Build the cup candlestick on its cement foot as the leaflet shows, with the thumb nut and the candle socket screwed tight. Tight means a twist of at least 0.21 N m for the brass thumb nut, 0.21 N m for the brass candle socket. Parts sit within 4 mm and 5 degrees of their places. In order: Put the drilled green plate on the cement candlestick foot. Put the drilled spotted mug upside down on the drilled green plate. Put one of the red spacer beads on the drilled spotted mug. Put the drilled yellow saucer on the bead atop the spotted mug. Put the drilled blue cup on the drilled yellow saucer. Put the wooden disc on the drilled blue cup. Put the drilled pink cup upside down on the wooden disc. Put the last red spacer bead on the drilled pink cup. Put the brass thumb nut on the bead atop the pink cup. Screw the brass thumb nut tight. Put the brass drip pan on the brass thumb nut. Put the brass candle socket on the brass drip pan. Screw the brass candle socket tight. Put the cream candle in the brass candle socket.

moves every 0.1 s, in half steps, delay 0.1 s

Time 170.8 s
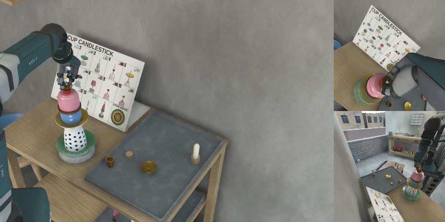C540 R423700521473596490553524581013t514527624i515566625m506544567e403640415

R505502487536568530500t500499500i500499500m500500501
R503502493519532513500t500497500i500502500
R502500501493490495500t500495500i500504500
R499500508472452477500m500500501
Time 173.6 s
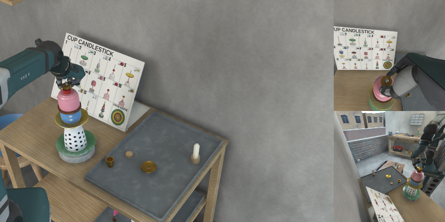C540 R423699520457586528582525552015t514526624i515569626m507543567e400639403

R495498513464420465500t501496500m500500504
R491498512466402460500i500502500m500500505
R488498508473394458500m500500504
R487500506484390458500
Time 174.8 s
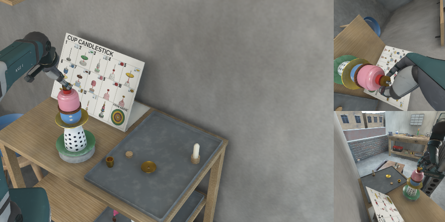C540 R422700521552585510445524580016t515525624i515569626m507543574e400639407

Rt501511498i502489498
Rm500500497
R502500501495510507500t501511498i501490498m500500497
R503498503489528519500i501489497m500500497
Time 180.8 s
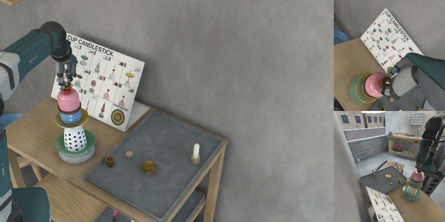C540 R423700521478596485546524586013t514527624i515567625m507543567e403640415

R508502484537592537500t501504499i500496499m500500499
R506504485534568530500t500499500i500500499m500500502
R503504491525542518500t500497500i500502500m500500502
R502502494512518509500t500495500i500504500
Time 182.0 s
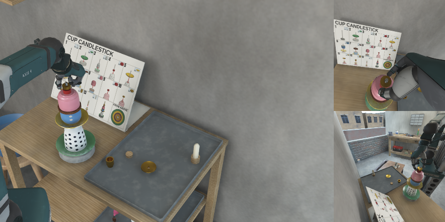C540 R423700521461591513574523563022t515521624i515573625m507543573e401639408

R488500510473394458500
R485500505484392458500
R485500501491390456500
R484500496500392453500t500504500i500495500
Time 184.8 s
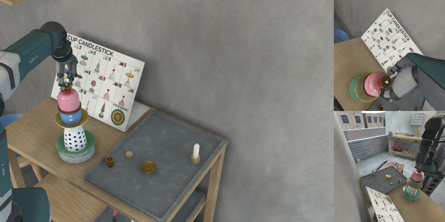C540 R423700521496597477520524595023t514520624i515574626m506543573e403641419

R486502493508394450500
R486502491514408452500i500495500
R490502492517432459500t500504500i500496500
Rt500499500i500497499
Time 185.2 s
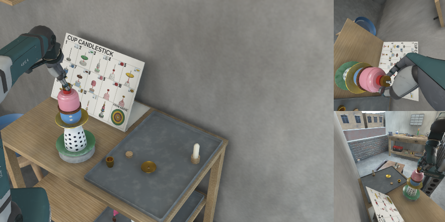C540 R422700521543590497456524587017t515524624i515569626m507543574e401640412

R500498500495510507500t500504499i501493498
R506498507486550531500t501508498i502489497m500500497
R509498510483580545500t501509498i502489497
R512498507487600551500t501505499i501493499m500500497
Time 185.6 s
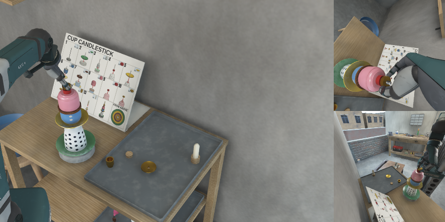C540 R422700521538592491464523590015t515526624i516567625m507543572e402640415

R514498503494608549500t501503499i500495499m500500497
R515498499505608544500t501505499i500494499m500500497
R515500495512608543500t501506499i500493499m500500497
R512500490521608542500t502507499i501492498m500500497
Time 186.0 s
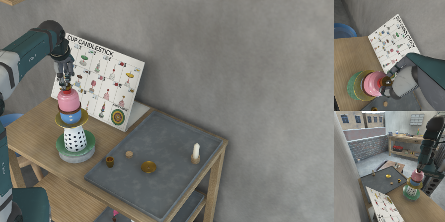C540 R422700521495597477521524595014t515526624i516566625m507543569e403641419

R512502485531606542500t502508499i501491498m500500497
R508502484537592537500t501504499i500496499m500500499
R506502485536568530500t500499500i500501500m500500502
R503502491519532513500t500497500i500502500
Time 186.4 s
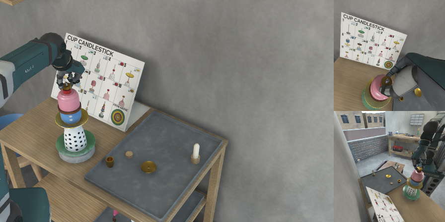C540 R423700521458589520578524558013t515527624i515567625m507543566e400639404

R503500499493490495500t500495500i500504500
R499500508472452477500
R497498514464420465500
R493498512466402460500t500498500i500502500m500500503
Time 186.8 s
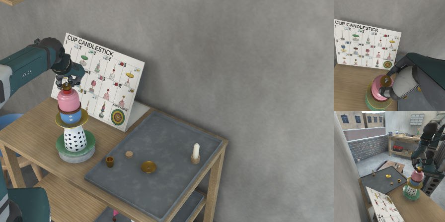C540 R423700521460591513575524562019t515523624i515571625m507543568e401639408

R488498510475394459500m500500504
R485500507484390458500m499500505
R485500501491390456500
R484500496500392453500t501504501i500495500m500500502
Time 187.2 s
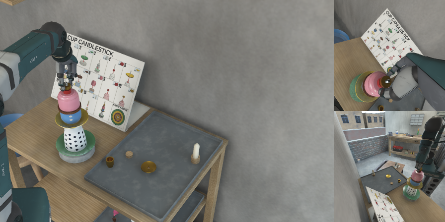C540 R423700521497597477519523595022t515521624i515573625m507543572e403641419

R486500493510394450500
R486502491514408452500t500504500i500495500
R491502490517432459500t500501500i500499500
R494502493514458473500t500504499i500495499
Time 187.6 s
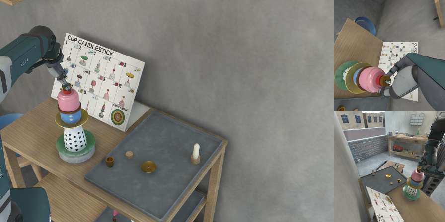C540 R422700521546589501452524584016t515525624i515569626m507543574e401639409

R497500497507482488500t501508498i501491498m500500497
Rt501511497i502488497
R500500500500500500500m500500497
Rt500511497i501489497m500500497
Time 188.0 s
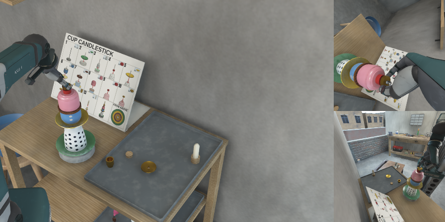C540 R422700521553584512443525579013t516527624i516567625m507543571e400639407

R500500500495510507500m500500497
R502498505489528519500t500510498m500500497
R505496508485554535500t501510498m500500497
R510496508483582545500
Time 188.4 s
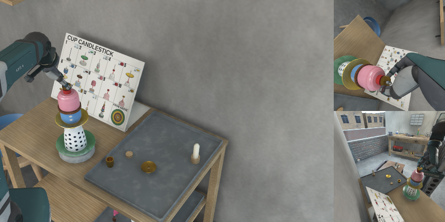C540 R422700521548587504449524583012t515527624i515566625m507543568e401639410

R512498507487600551500m500500497
R516498504495606547500
R515498499505608544500
R513500494512610543500t503511497m500501499
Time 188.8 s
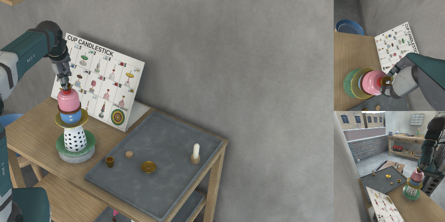C540 R422700521507597476504524597013t514527624i515566625m507543564e403641419

R512500492521608542500
R511502487531606542500
R507502486537592537500t502506499i501495499
R505502487534568530500t499500500i500501500m500499500
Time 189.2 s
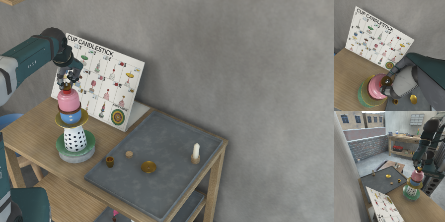C540 R423700521465593502567524571013t514527624i515566625m507544563e402639411

R503502493t500498500i500502500
R502500501493490495500t500495500i500504500
R499500508474450478500t500495500i500503500
R495498513464420465500
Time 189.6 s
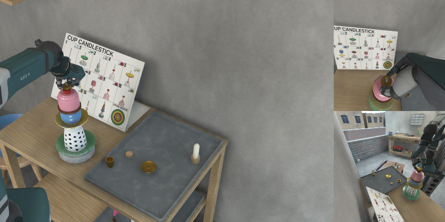C540 R423700520459589518578524558017t514524624i515570625m507543564e401639408

R491498512466402460500t501497500m500500505
R490498509473394458500i500501500m500500506
R487500506484390458500i500501500m500500506
R485500501491390456500i500501500m499500506
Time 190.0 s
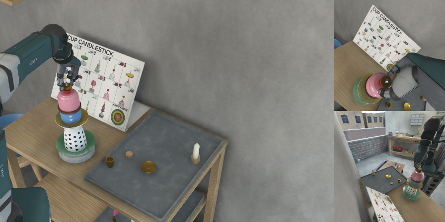C540 R423700521484597481537524590021t515521624i515572625m507543567e403640417

R484500496500392453500t500504500i500495500m499501505
R486502493510394450500i500495500
R486502491516408452500i500495500
R490502492517432459500t500503501i500499500m500500501
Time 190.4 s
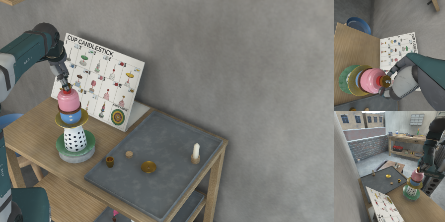C540 R423700521534593488469523592018t515523624i515570625m506544574e402640415

Rt500503501i500500499
R499498502495510507500t500503500
R504498508486550531500i500495499m500500499
R509498510483580545500t501507498i501489499m500500497
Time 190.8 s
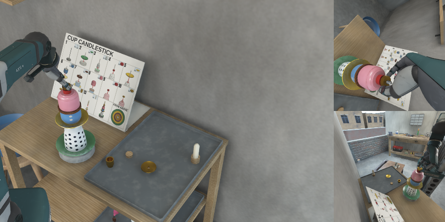C540 R422700521548588504450524583015t515526625i515570625m506544574e401639410

R512498507487598551500t501510497i501488498
R514498503494606549500t502509498i501491498m500500497
R513500499504610546500t502510498i501490498m500500497
R513500494512610543500t502511497i501489497m500500497
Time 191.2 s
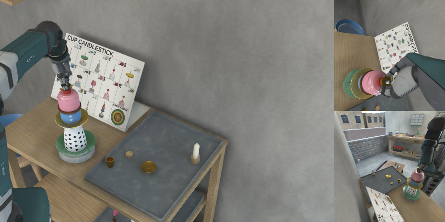C540 R423700521501597476513524596014t514526624i515567625m506544571e403641418

R512500490521608542500m500500497
R511502487531606542500i502489497m500500497
R507502486535590537500t502505499i501495499m500500499
R505502487536568530500t500500501i500501500m500500502
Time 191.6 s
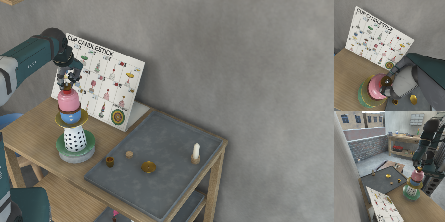C540 R423700521465594502566523571014t513526624i515566625m506544567e402639411

R503502493519532513500t500498500i500502500m500500502
R501500498493490495500t500496500i499504500
R499500508474452478500t501495500i500504500m500500502
R495498513464420465500i500504500
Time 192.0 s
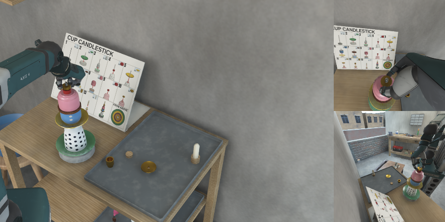C540 R423700520458588523580524555017t513525624i515570625m506544569e400639405

R491498512466402460500i500502500m500499503
R489498511473394458500t501499500m500500504
R487498506484392458500
R485500501491390456500
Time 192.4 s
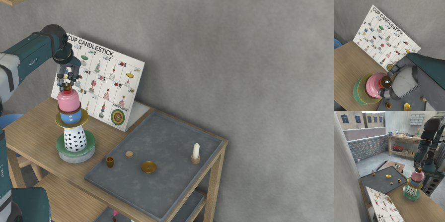C540 R423700521484597481536524590022t514521624i515573625m506543572e403640417

R484500496500392453500t500505500i500495500
R486502493510394450500
R486502491516408452500t500505500i500495500
R491502490517432459500t500502500
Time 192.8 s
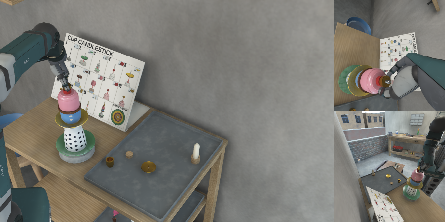C540 R422700521534593488469523592018t515524624i515570625m506543574e402640415

Rt501504499i501495499
R499500502495510507500t501507498i501491498m500500497
R504498508486550531500t501504499i501494499
R509496510483580545500t501504499m500500497
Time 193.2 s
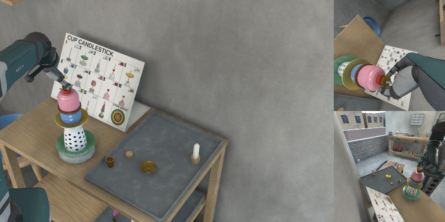C540 R422700521548587504449524583015t515526624i515569625m506543573e401639410

R512496507487598551500t501506499m500500497
R514498503494606549500i500495499m500500497
R515500499504610546500t501507499i500494499m500500497
R515500495512610543500t502507499m500500497
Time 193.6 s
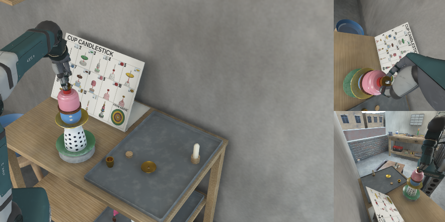C540 R422700521508597476504524597013t514527624i516567625m506543569e403641419

R512502492521608542500t503509498i501492498m500500497
R511502487531606542500i501491498m500500497
R507502486537592537500t501505499i500496499m500500499
R505504487536568530500t499500500i500501500m500500502
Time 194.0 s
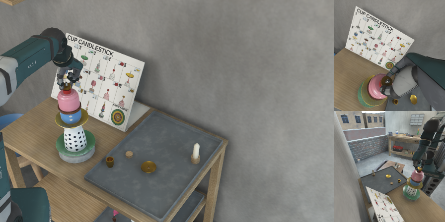C540 R423700521465594502566524571012t514528624i515567625m506543565e402639411

R503504491525542518500t499497500i500502500m500500502
R504502495512518509500t500495500i500504500
Rt500495500i500504500
Rm500500501
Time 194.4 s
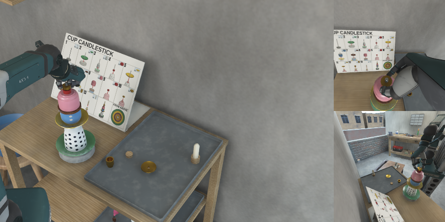C540 R423700520456584532584525549018t514524624i515571625m506543566e400639402

Rt501497500m500500504
R499500502493490495500m500500506
R498498506481472487500m500500505
R498498510470446476500m500500504
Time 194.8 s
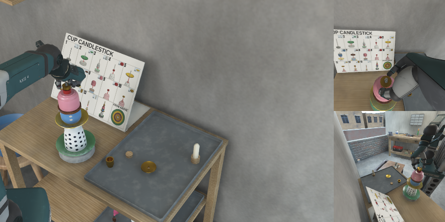C540 R423700520457585530583524551022t514521624i515573625m506543570e400639403

R495498513464420465500
R491498512466402460500
R488498510473394458500
R485498505484392458500
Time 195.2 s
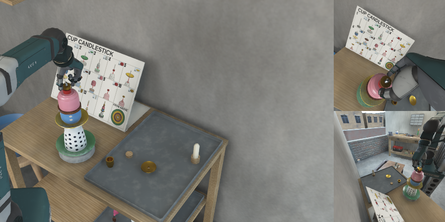C540 R423700521479597485544523587022t515521624i515573625m506543574e403640417

R485500501491390456500
R484500496500392453500t500504501i500495500
R486502493508394450500
R486502491514408452500t500504500i500494500
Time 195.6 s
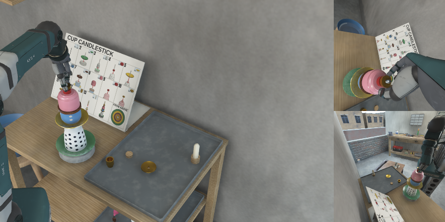C540 R423700521522596480485523596021t515521624i515572626m506543574e403640417

R490502492517432459500t500505500i500499500
Rt501504499i501496499
R500498500497510507500t501507498i501492498m500500498
R506498507486550531500t501510497i501488497m500500497
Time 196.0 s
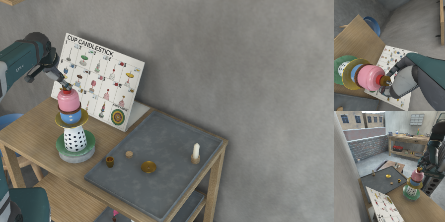C540 R422700521550586507447524581014t515527624i516568625m506543574e401639409

R509498510483580545500m500500497
R512498509487598551500t501510498m500500497
R513498505494608549500m500500497
R515500499504610546500t502511498m500500497
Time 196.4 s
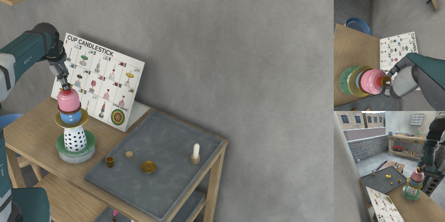C540 R422700521514596477495523597013t514527624i515566625m507543570e403641419

R515500495512610543500m500500497
R512500490521608542500
R511502487531606542500m500500497
R507502486537592537500t502505499i501495499m500500499
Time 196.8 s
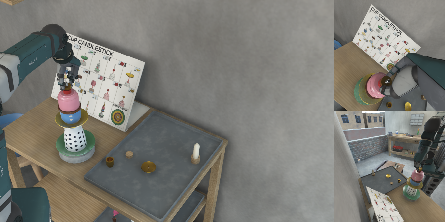C540 R423700521473596490553524581013t514527624i515566625m507543567e403640415

R505504487536568530500t501500500i500500501m500500501
R503502493519532513500t500497500i500502500m500500502
R502500501493490495500t500496500i500504500
R499500508472452477500t500494500i500504499m500500502
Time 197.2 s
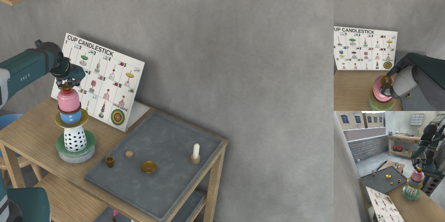C540 R423700520457586528582524552015t514526624i515569626m507543567e400639403

R495498513464420465500i500505500m500500504
R491498512466402460500t501497500i500502500m500500505
R489498511473394458500m500500505
R487500506484390458500
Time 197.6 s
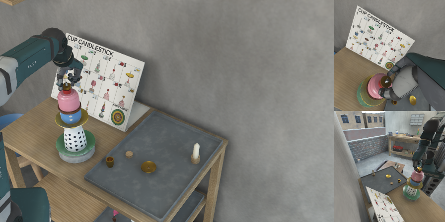C540 R423700521474596489552523582022t514521624i515574625m507543571e403640415

R485500501491390456500
R484500496500392453500t500505500i500495500
R486502493510394450500
R486502491516408452500i500495500
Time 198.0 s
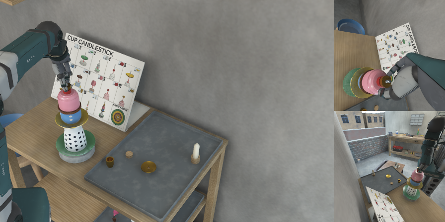C540 R423700521528595484476523594019t515523624i515571625m507543574e402640415

R491502490517432459500t500504500i500495500
Rt500501500i500497500
R499498502495510507500t501505499i501493498m499500499
R504498508486550531500t501509498i502489497m500500497
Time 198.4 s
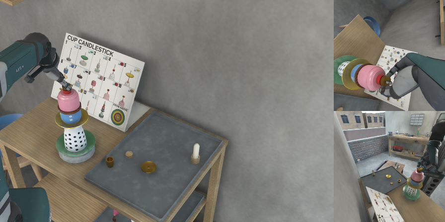C540 R422700521550586507447524581015t515526624i515569626m507543574e401639410

R509498510483582545500t501510498i502489497
R512496507487600551500t501512497i501489497m500500497
R514498503494606549500m500500497
R513498499505608544500t502512497m500500497
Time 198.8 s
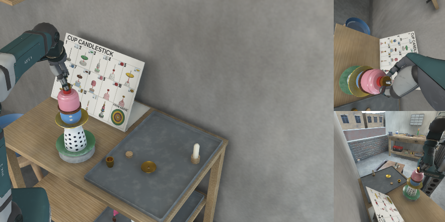C540 R422700521520596479487523596014t514526624i516567625m507543571e403640418

R515500495512610543500m500500497
R512500492521608542500
R511500487531606542500m500500497
R507502486537592537500t502506499i501495499m500500499
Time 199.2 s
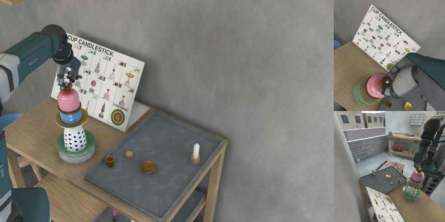C540 R423700521473596490553524581013t514527624i515567625m507543567e403640415

R505502487536568530500t501500500i500501500m500500501
R503502493519532513500t500498500i500502500
R502500501493490495500t500495500i500504500
R501498509472452477500
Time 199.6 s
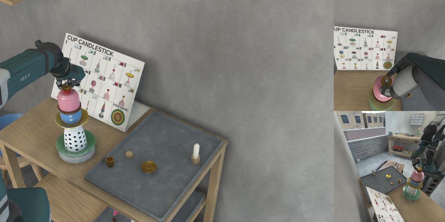C540 R423700520457586528582524552015t514526624i515569625m507543567e400639403

R497498514464420465500
R491498512466402460500t501498500i500501500m500500503
R488498508473394458500t501498500i500501500m500500505
R485498505484390458500m500500505
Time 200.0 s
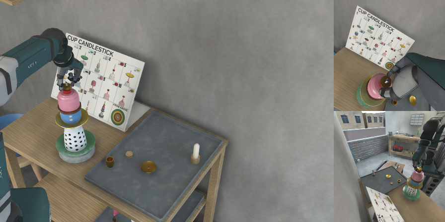C540 R423700521479597485545523586021t514522624i515572625m507543569e403640417

R485500501491390456500m500500504
R484502496500392453500t501505500i500496500
R486502493508394450500
R486500491516408452500t500504500i500496500
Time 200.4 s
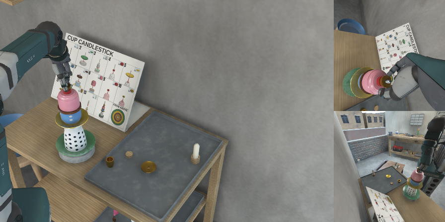C540 R423701521522596480484523596021t515521624i515572625m507543574e403640417

R490502492517432459500t500503500i500496500
R494502493514458473500t500499500i500499500
R497502497507482488500t500503499i500496499m500501500
Rt500508498i501492498m500500497
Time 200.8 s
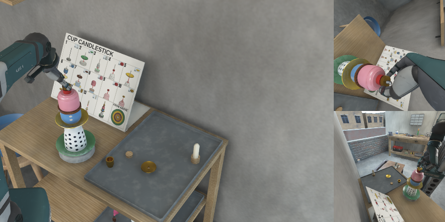C540 R422700521552585510445524580016t515525624i515569625m507543574e400639407

Rt501511498i502489498
Rm500500497
R500498500495510507500t501510498i501490498m500500497
R503498503489528519500t501511497i501489497m500500497
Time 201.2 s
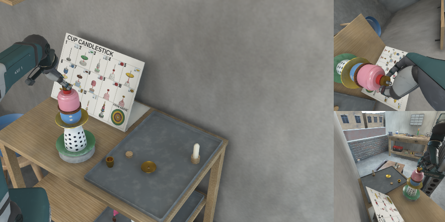C540 R422700521553584511444524579013t515527624i516567625m507543571e400639408

R507498509485554535500m500500497
R509498510483582545500m500500497
R512498507487598551500
R514498503494606549500t503512498m500500497
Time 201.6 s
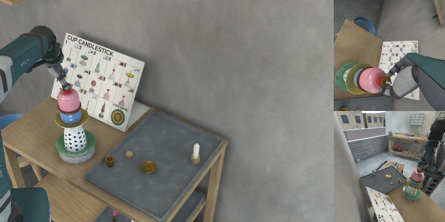C540 R422700521532594487471523593013t514527624i516567625m507543567e402640415

R515498499504610546500
R515500495512610543500
R512502492521608542500t503512497m500501498
R509502486531606542500
